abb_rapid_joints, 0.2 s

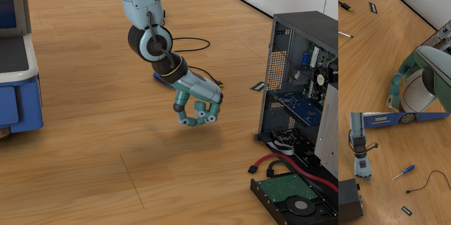R joints -74 86 48 33 -20 -25 7, 382 625 13, 0 0 -100, 4 100 0, 0, tips 20 44 128, 23 62 130, 8 53 77, -12 50 69, -26 49 62. Camera 1283 236 573, -83 29 -47, 32 95 3
MoveAbsJ [-73.9,86.3,47.9,33.5,-19.7,-25.1,6.6], vmax, fine, tool0;
g_MoveTo 0.0;
Set_thumb [20.3,44.2,128.2];
Set_index [22.5,62.0,130.1];
Set_middle [7.7,52.7,77.0];
Set_ring [-11.7,50.0,68.9];
Set_little [-25.8,49.0,62.0];

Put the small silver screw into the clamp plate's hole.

MoveAbsJ [-74.0,85.7,48.2,33.5,-20.4,-24.9,4.4], vmax, fine, tool0;
Set_thumb [20.9,49.4,125.6];
Set_index [23.3,57.9,127.9];
Set_middle [7.6,52.7,76.9];
Set_ring [-11.8,50.2,68.8];
Set_little [-25.5,49.0,61.8];
